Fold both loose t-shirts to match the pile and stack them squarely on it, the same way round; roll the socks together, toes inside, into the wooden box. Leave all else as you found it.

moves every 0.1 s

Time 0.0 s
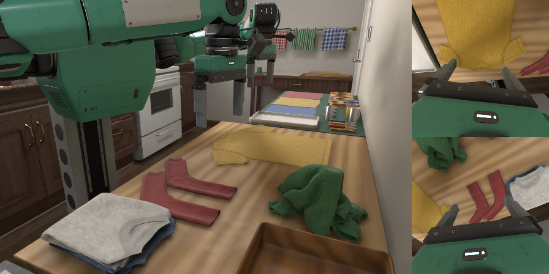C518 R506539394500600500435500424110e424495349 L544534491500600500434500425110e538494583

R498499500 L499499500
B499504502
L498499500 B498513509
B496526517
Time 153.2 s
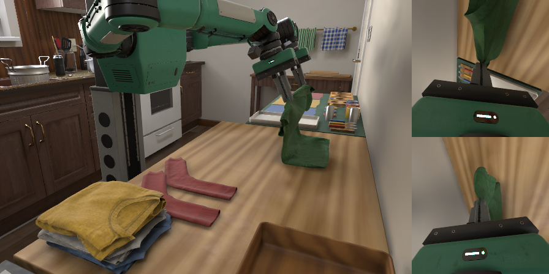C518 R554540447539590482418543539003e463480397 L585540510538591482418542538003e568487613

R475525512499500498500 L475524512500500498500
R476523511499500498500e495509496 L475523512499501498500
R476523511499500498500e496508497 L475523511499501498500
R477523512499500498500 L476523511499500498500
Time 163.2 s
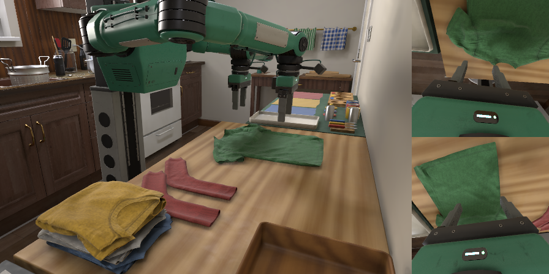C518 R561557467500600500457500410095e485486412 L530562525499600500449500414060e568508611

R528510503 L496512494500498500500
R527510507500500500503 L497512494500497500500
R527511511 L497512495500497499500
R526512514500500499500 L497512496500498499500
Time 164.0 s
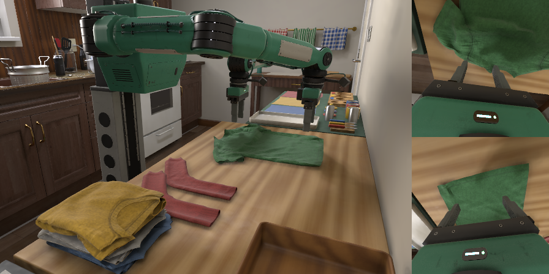C518 R584567479500600500457500410103e501495433 L528573521500600500455500411060e567514606

R513509516 L498508498500498500500
R510507513 L499507499
R505503508 L499503499499499500500
hold
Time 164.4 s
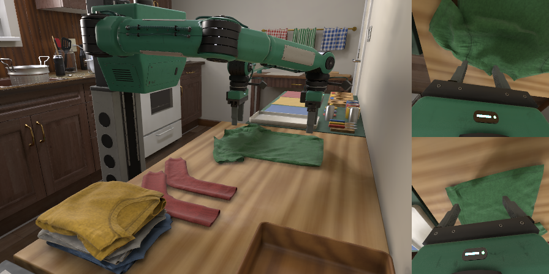C518 R588570484500600500457500410103e505498441 L528575521499600500457499410060e567516605

hold
hold
hold
hold
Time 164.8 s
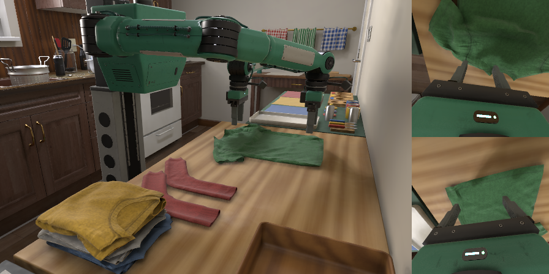C518 R588570483500600500457500410103e505498441 L528575521499600500457499410060e567516606

hold
L498499499
hold
hold
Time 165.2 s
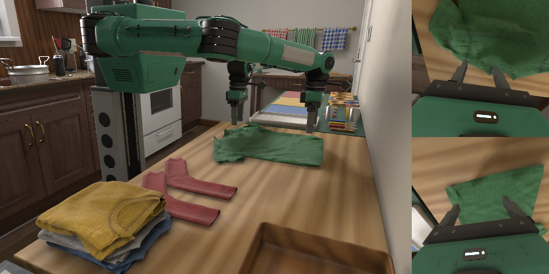C518 R588570484500600500457500410103e505498441 L528575520499600500457499410060e567516605

hold
R499501500 L499501500
R499504501 L499502500
R500507502 L499504499
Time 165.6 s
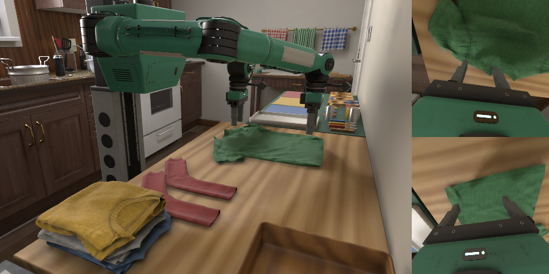C518 R588571484500600500457500410103e506498441 L528576520499600500457499410060e567516605

R500509503 L499506499
R500511504 L499508499
R501513505 L499509499
R501514505 L499510499
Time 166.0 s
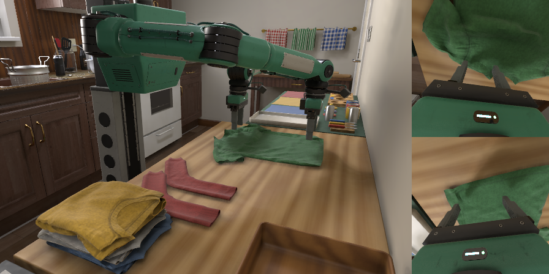C518 R589577486500600500457500410103e507502443 L528580520499600500457499410060e566518605

R501515504 L499511499
R501514504 L499510498
R501513504 L499509498
R500512504 L499508499
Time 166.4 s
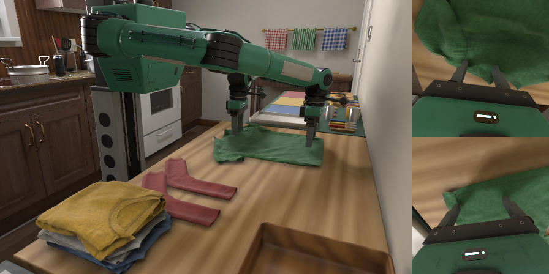C518 R590584488500600501457501410103e508506447 L528585519499600500457499410060e566521605

R500510503 L499507499
R500507502 L499505499
R499504501 L499503500
R499501500
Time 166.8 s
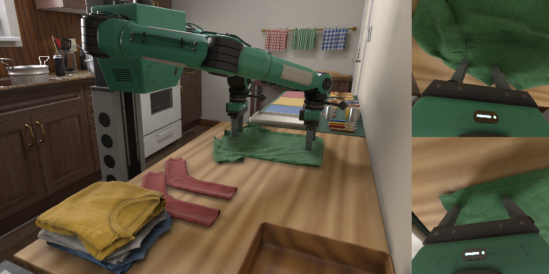C518 R590587489500600500457500410103e508508449 L528587519500600500457499410060e565522604

R500501500 L498501500
R501501499 L497501501
R502500498
R503500498 L497501502
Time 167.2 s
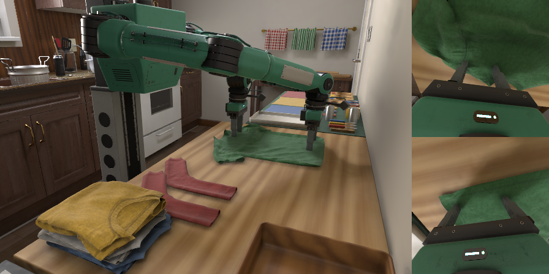C518 R591587488500600500457500410103e508508450 L528587519500600499457499410060e565523605

R503500498 L496501502
R503500498 L495501502
R503500498 L495501503501500500500
R502500498 L496501503
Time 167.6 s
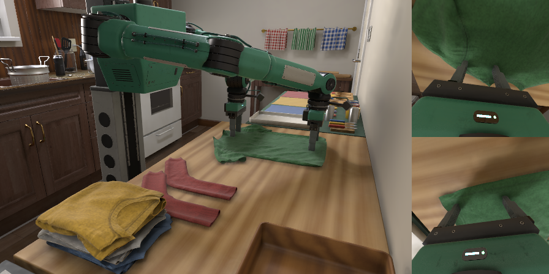C518 R593587488500600500457500410103e509509452 L527587520500600500457500410060e565523605

R502500498 L496501502
R502500497
L497501501
L497501501
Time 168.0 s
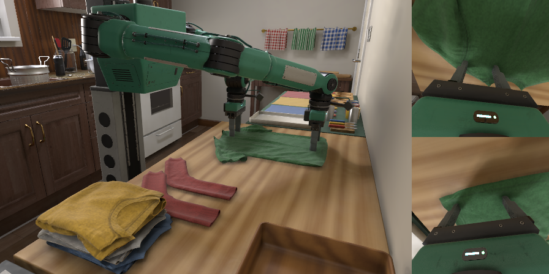C518 R594587487500600500457500410103e509509453 L526587521500600500457500410060e565523605

hold
hold
R499495499 L498496500
R499489498 L498491500e502494499
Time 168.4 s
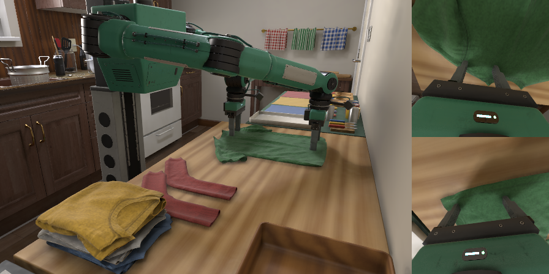C518 R594586487500600500457500410103e509508452 L526586521500600500457500410060e565523605

R499485498 L498486499e504489499
R498483498 L498484499e503490499
R498482497 L499484498
R498481496 L499484497
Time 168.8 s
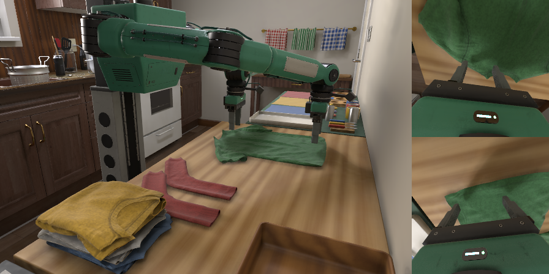C518 R594580486501600500457500410103e509504450 L526580520500600500457500410060e566519604

R497481494 L499486496
R495481490 L498488493500500500495
R492480481 L497488485
R489479472 L495487477500500500497
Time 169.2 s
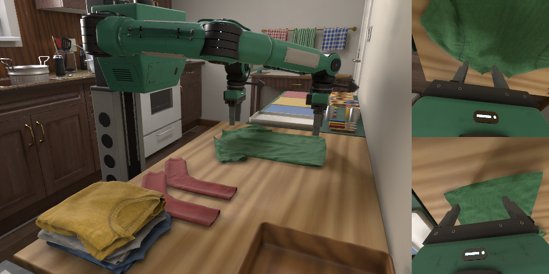C518 R592570480500600500457500410103e507499444 L525574515499600500457500410052e567516600

R485478462 L493488469
R482479457 L492489462500500500496
R481480454 L490490457
R481480454 L490492456500500499497e495496454
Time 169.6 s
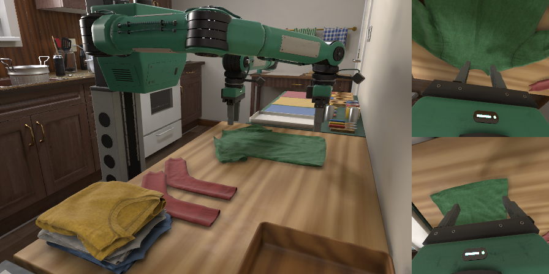C518 R584561460501600500457501410103e498494428 L522569498499600500457500410045e567516583

R482483457e481489474 L490494456e493495455
R485486464500500500489 L491495459
R489488472 L492498463
R491489478500500501483 L492500466499500500497
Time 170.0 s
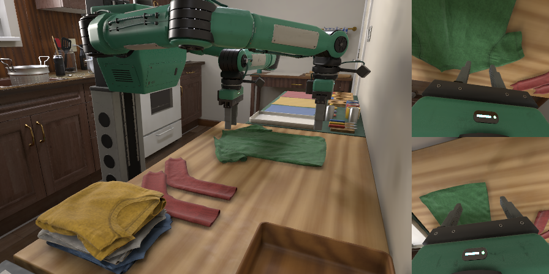C518 R579556445501600501457501410081e490489417 L518568480500600501457501410042e563514564

R492490481 L493502468
R492491483499500500487 L493504469
R493492485 L493505471
R494493486500500500488 L493506473
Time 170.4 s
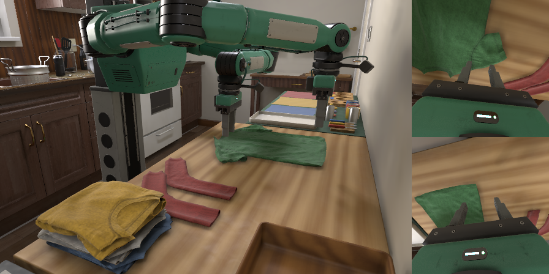C518 R576552437500600500457500410055e485487413 L515570466500600501457500410042e557516551

R495494489 L494507474e487501477
R496495491500500500491 L494508476499500500497e487502479
R496495494 L495508479e488503482
R497496496500500500492 L495508481
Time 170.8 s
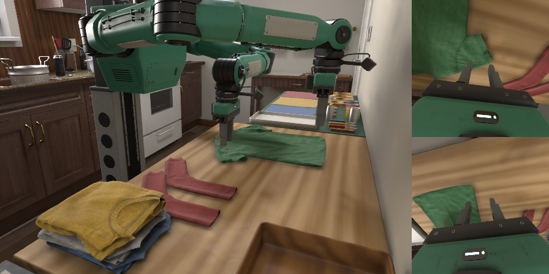C518 R574551433500600501457501410036e483487410 L512574455500600500457500410039e551516542

R498498497 L496507483
R498499498 L496506486
L498504492
hold
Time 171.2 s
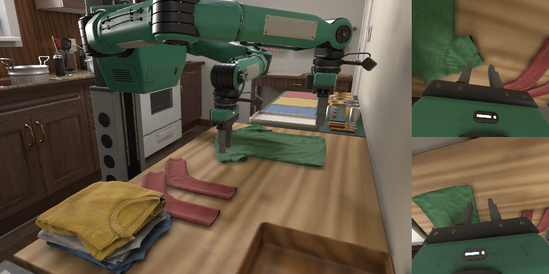C518 R574550432500600501457501410036e482487410 L511577450500600500457500410039e547518537

hold
L499499502500500500500
hold
hold
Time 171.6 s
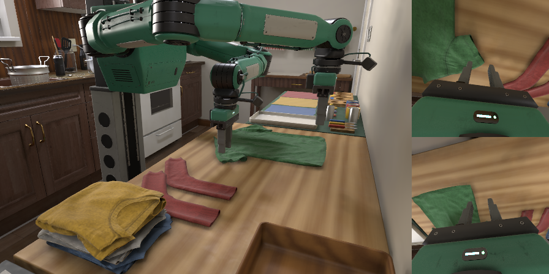C518 R574550432500600501457501410036e482486410 L511577450500600500457500410039e547518537

L500499502
R500498502
hold
hold
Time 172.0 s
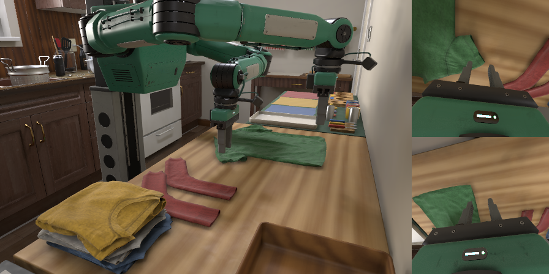C518 R574550432500600501457501410036e482486410 L511577450500600500457500410039e547518537

hold
L499498502
hold
Re502504502 Le501503499
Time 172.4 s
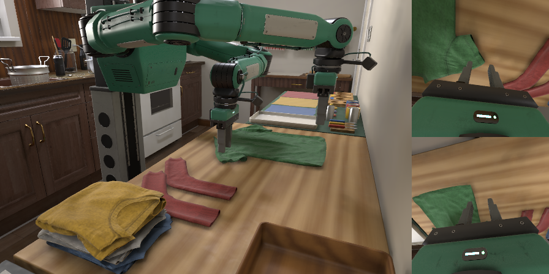C518 R574550432500600501457501410036e482486410 L511576450500600500457500410039e547518537

R499498501e502506502 L500499501e501505499
Re502508502 L500498501e501507499
Re502509503 Le501507499
Re502511503 Le501509499
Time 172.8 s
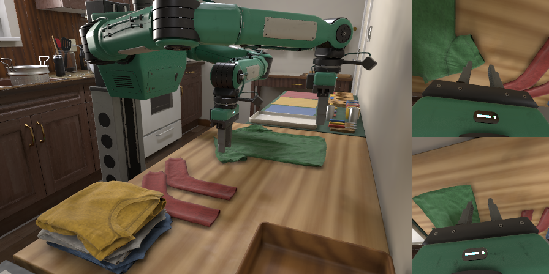C518 R574550432500600501457501410036e482489410 L511576450500600500457500410039e548520537

Re502510503 Le501509499
Re502510503 Le501508499
Re502511504 Le501508498
Re502512504 Le501510498
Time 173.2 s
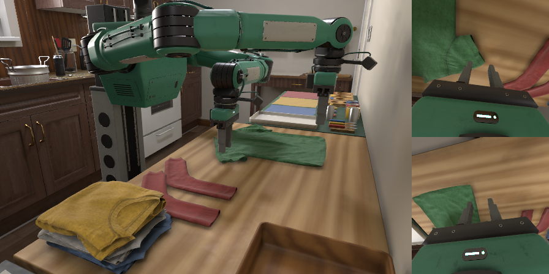C518 R574550432500600501457501410036e482493410 L511576451500600500457500410039e549524536

R499499502e502513504 Le501511498
Re503513504 Le501511498
Re503513504 Le500511498
Re503511504 L500499501e500509498
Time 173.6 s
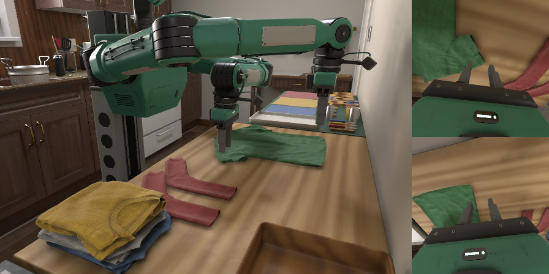C518 R574550432500600501457501410036e482498411 L511576451500600500457500410039e549529536

Re503509504 Le500507499
Re503508504 Le500506499
R500500502
hold
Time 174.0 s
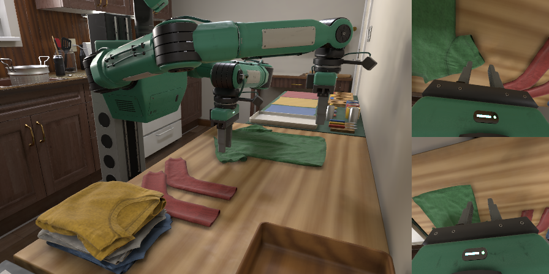C518 R574550432500600501457501410036e482501412 L511576450500600500457500410039e549531536

R499499501
hold
hold
hold
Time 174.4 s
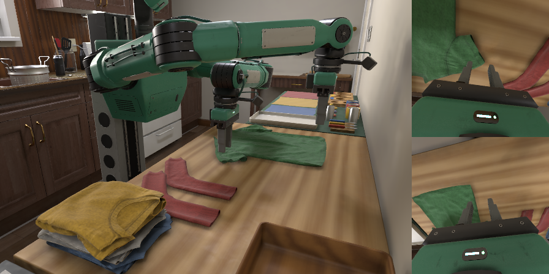C518 R574550432500600501457501410036e482501412 L511576450500600500457500410039e549531536

L500501501
L499503501
L499506502
L499508502
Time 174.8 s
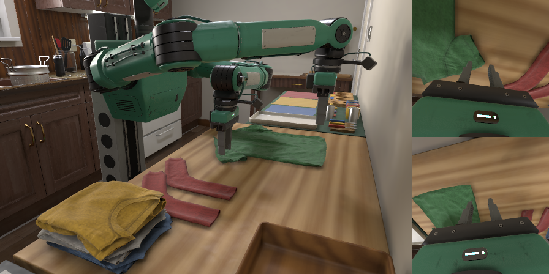C518 R574550432500600501457501410036e482501412 L511579451500600500457500410039e549532536

L499510502
L499511503
L499512503
L500512503
